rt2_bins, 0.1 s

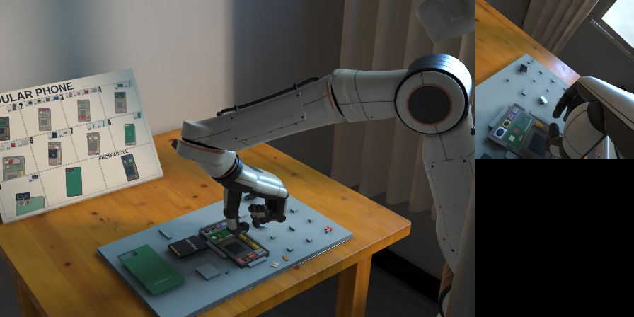R 476 228 797, 0 0 -100, 24 -97 0, 2, tips 24 49 155, 26 84 157, 8 62 105, -14 57 94, -30 56 85. Camera -494 671 1511, 82 -35 -45, -39 -92 0

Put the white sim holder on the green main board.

0 126 127 128 128 128 130 248 128 127 128 128 128 128 128 128 128 128 128 128 128 128 128
